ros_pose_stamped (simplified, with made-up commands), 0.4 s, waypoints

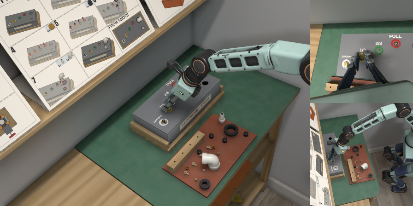R 659 291 918, 43 30 -85, 60 -80 1, 16. Base. Camera -160 704 1871, 64 -28 -71, -49 -87 -10
pose: {position: {x: 0.6593, y: 0.2905, z: 0.9181}, orientation: {x: -0.913, y: -0.303, z: -0.260, w: 0.080}}
gripper: {position: 0.0165}
base: {forward: 0.0000, left: 0.0000, turn_left: 0.000}

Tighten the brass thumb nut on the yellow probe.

pose: {position: {x: 0.6597, y: 0.2898, z: 0.9191}, orientation: {x: -0.831, y: -0.482, z: -0.242, w: 0.137}}
gripper: {position: 0.0000}
base: {forward: -0.0004, left: -0.0002, turn_left: 0.000}
